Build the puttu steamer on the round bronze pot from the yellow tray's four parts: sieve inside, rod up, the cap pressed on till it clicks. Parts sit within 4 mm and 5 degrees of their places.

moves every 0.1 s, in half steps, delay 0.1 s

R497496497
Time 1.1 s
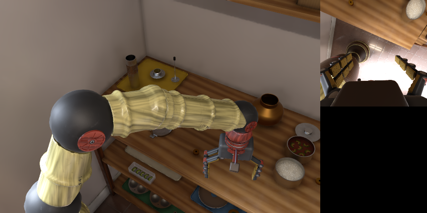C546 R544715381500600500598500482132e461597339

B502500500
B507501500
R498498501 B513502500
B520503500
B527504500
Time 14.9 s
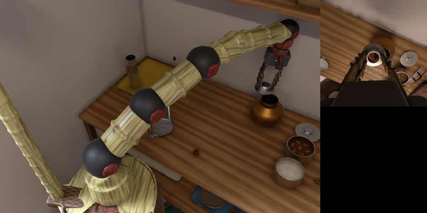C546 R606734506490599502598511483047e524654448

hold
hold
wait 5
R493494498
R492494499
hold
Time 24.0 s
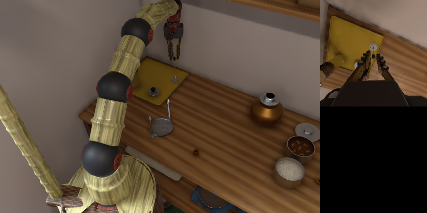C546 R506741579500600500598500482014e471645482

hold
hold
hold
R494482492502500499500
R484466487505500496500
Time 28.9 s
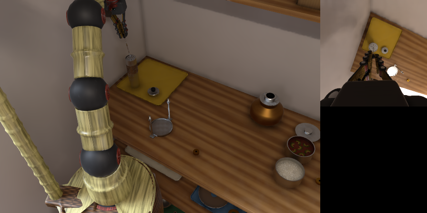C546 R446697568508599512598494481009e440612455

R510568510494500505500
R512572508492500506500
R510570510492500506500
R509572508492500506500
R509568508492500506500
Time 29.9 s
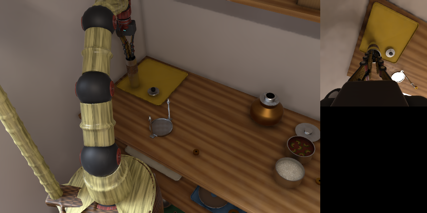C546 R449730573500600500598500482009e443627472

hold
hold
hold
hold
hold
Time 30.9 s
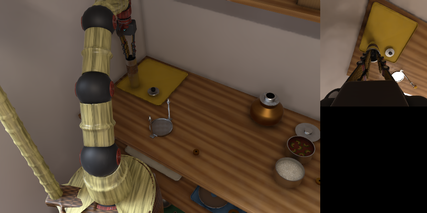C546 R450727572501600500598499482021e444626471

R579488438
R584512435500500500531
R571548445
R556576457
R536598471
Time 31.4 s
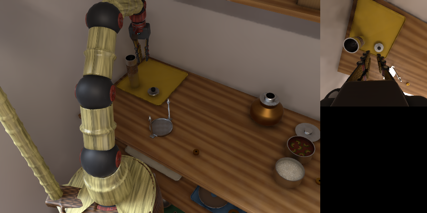C546 R469728558500600501598500482021e451619461

R523606481500500500500
R514604486
R511594486
R510572487
R508550491
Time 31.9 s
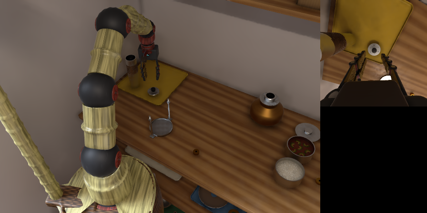C546 R475755554500600500598500482052e456627467

R505524496
R502512496
hold
hold
hold
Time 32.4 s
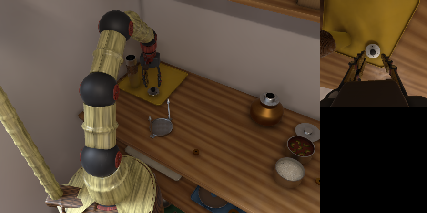C546 R476763553500600500598500482052e457631469

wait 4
R500498497
hold
hold
hold
R500516503
R497534505498502501500
R497542503
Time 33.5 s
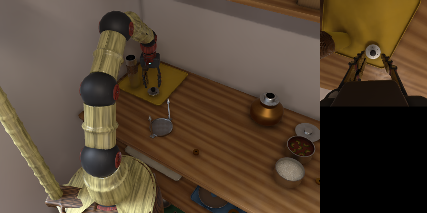C546 R476766553500600500598500482052e457631470

R500534503500500500460
R502520499503500500460
R500510497503500500460
hold
hold
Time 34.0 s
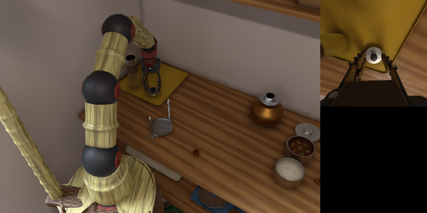C546 R475773554500600500598500481052e457636474

hold
R500498497500500500460
R500498497500500500462
hold
hold
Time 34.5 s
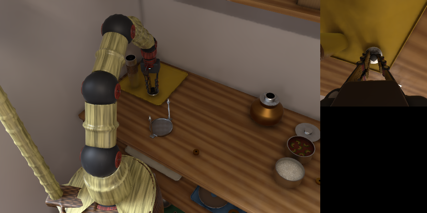C546 R475773554500600500598500481022e457636474

hold
R502474499
R502446499500500503500
R500414500501500504500
R500396500501500504500
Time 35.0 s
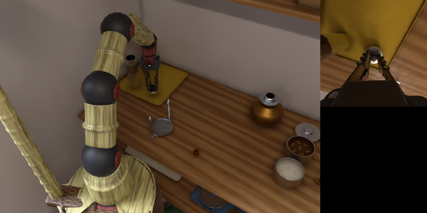C546 R475767554499600500598501482022e457634472

R498384504499500506500
R497384505501500507500
R495384509501500507500
R489386512501500507500
R476388522501500507500
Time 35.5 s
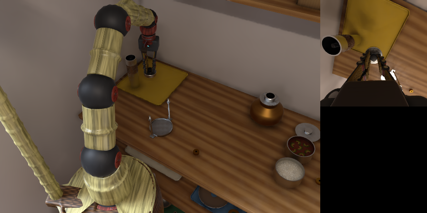C546 R474737556494600502598507482022e456622463

R464400532501498507500
R451426545499498506500
R443454554499500506500
R448478553
R457490543501500504500
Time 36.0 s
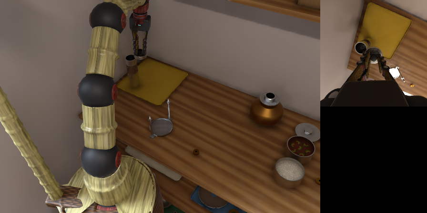C546 R462718567489599501598512482022e453620464

R472496526
R483496517503500503500
R492494509
R497498503
R500498500501500502500
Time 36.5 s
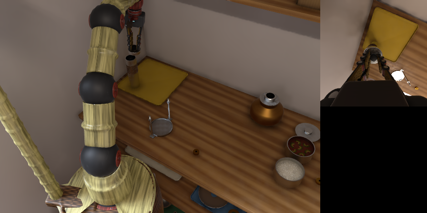C546 R456718574487599502598513482022e450624470

R500498497
hold
hold
hold
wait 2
R499502496
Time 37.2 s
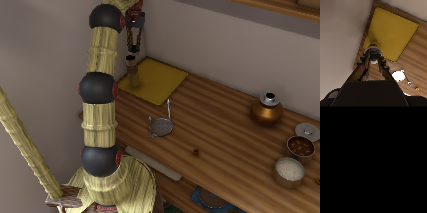C546 R456718574486599502597514483022e450625470

R492508494
R487514490
R484516490
R485520491
R489520493
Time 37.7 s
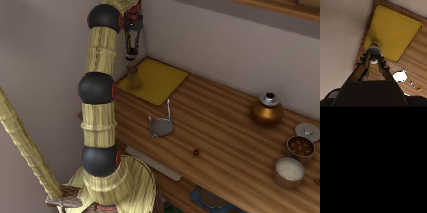C546 R453722573486599502597514482022e449624469

R493518495
R497510497
R496504498
R493498498500500497500
R493496498499500493500
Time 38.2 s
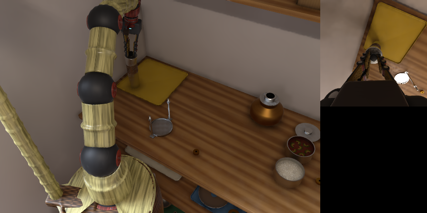C546 R451726572486599502597514483022e448625470

R493496498498500488500
R493500498499500486500
R496502498497500484500
R500504497497500487500
R503504497
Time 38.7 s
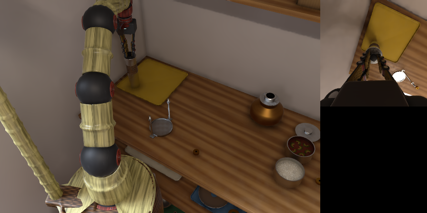C546 R449727572498600500598502482022e444626471

R503506497
R505504496
hold
hold
hold
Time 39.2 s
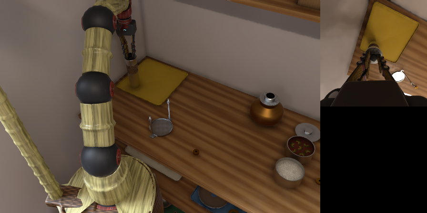C546 R449729573499600500598501482022e444627471

R500506497
R500514497
R502520496500500497500
R502528496
R502532496
R502532496
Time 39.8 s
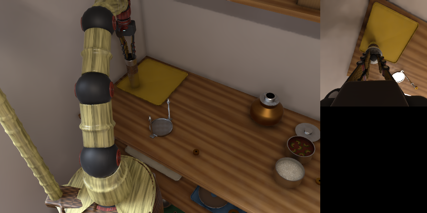C546 R449729572501600501598499482022e443627472

R502530496
R502526496
R502516496
R502506496
R502498496
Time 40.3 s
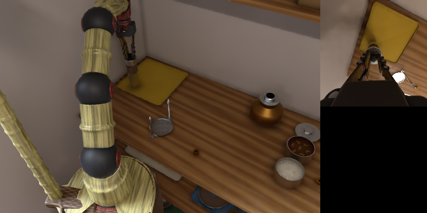C546 R449730573501600500598500482021e443628473

R502488493
R502486493
R502482493
hold
hold
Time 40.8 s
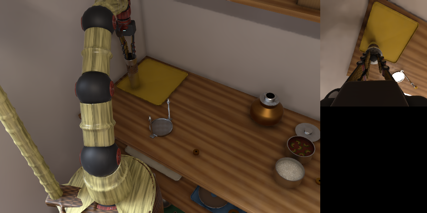C546 R449729573501600500598499482021e443627471

hold
hold
hold
hold
R502500496
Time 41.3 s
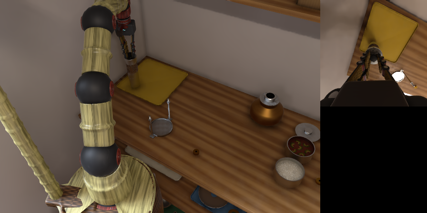C546 R449729573501600500598499482021e443626471

R502504496
R502506496
R502500499500500500510
R500498497500500500508
hold
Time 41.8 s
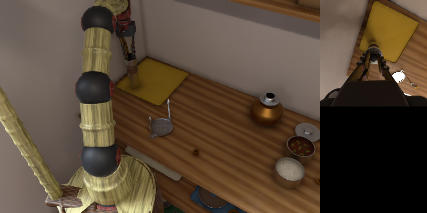C546 R449730572501600500598499482021e443627472

hold
R503498497
hold
hold
R500494497
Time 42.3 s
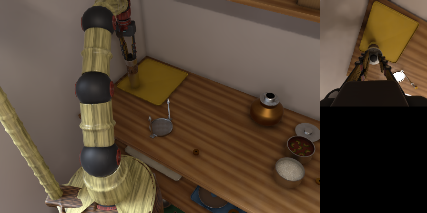C546 R449730572501600500598499482029e443627472

R500490497501500502540
R502490496501500502540
R502492496500500500540
R502494496500500500540
R502496499500500500540
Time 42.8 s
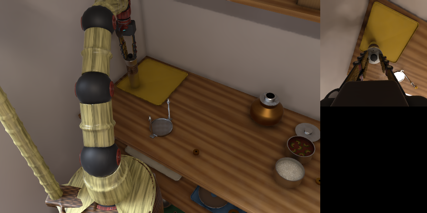C546 R449729572500600500598500482040e443626471

R503496497500500500540
R502496496500500500536
R502496496
hold
hold
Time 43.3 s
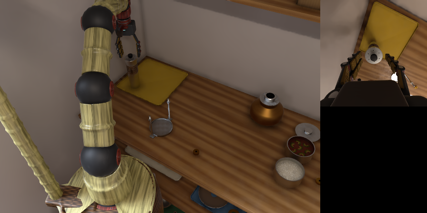C546 R449729572500600500598500482083e443626471

hold
R500512497511492501500
R502528496525484503500
R504536492531478503500
R504534492532478505500
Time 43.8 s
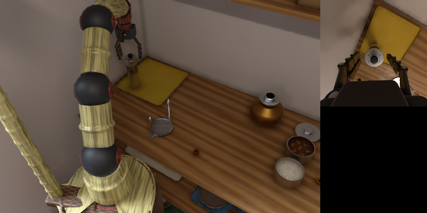C546 R449733572499599511599502490088e444624468

R502538496532478505500
R500540497534476503500
R500538497533476502500
R501536494533478502500
R501534494532478505500
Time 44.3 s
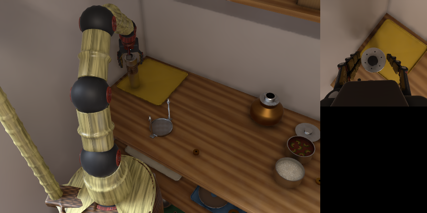C546 R449744572491592537599504512088e446620459

R503534495531478503500
R505534496531480503500
R503534495528480503460
R503524495523484502460
R502512496517490502460
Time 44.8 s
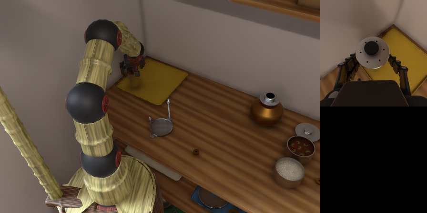C546 R449754571481580557595501531088e449629453

hold
R500500497503500500460
R503496500500500500460
R503498497500500500460
R502496496500500500460
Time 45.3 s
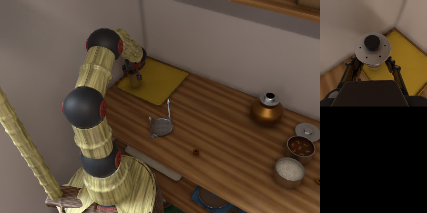C546 R449755572478577561594500533060e450634450

R502496496500500500490
R500496497500500500490
R500496497500500500490
hold
hold
R508480494
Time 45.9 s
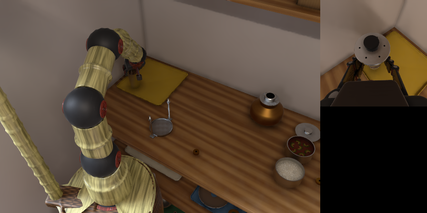C546 R449755571479577561594500533059e450634449

R520462489
R546444481501504502500
R572440468500506500500
R588440459500508500500
R595442459500508500500
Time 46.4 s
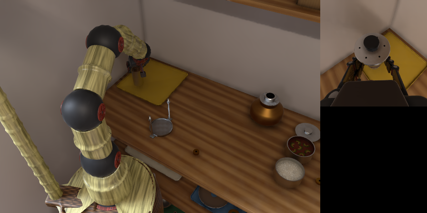C546 R457746568480577561595500531059e452628444

R598450456500508500500
R600452458500508500500
R601456456500510500500
R604458457500510500500
R604462454499508498500
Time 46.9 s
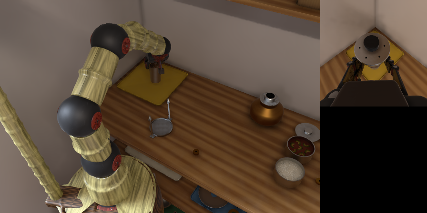C546 R483734557484576563597501524059e458621434

R604464454499508498500
R604468454500510500500
R606470455500510500500
R607472454500508500500
R607474454500508497500
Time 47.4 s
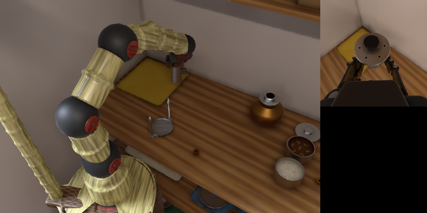C546 R510726545488576563599501517059e465618428

R606476453500508497500
R604478454499510498500
R604480454500510500500
R604480454502508499500
R604480454502508499500
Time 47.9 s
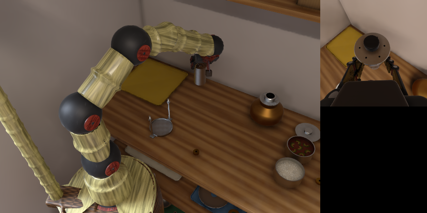C546 R538721533493577564600501510059e474619425

R601482454499510498500
R601482454499510498500
R603482455500508497500
R604482454502508499500
R603482452500510500500
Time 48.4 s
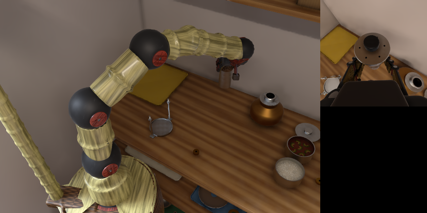C546 R566717521498577564600501503059e487622423

R603480452500510500500
R601480454500508497500
R597484457500508497500
R589486461502508499500
R573490466502508499500
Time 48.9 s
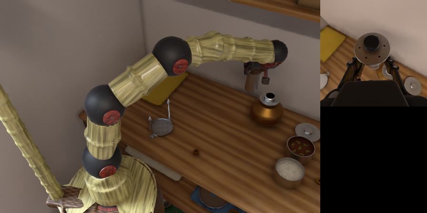C546 R594714509502577564600501496059e501627422

R554492471
R535494482500504497500
R523494487
R512496493
hold
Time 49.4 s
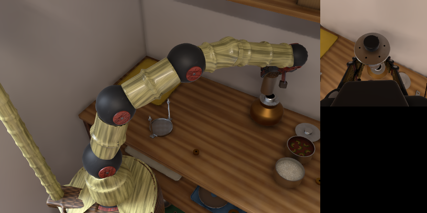C546 R608714502505577564600500492059e509632421

R500496497
hold
hold
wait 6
R493494498
hold
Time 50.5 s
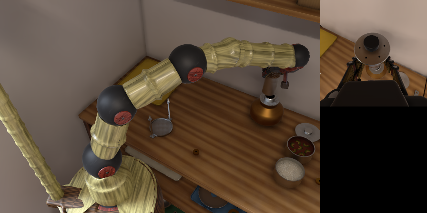C546 R609714502505577564600500491059e510633421

hold
hold
hold
R508498491
R516502485
R514510486
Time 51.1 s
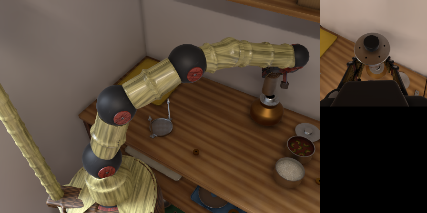C546 R609714502506577564600500491059e510633421

R506516492
R499518496500502500500
R495518497
R495520497
R497520497
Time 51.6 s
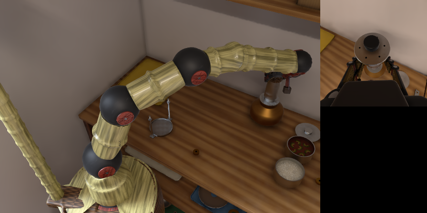C546 R612719500506577564600501491059e513635420

R497516497
R499508498500500500529
hold
R496496498
hold
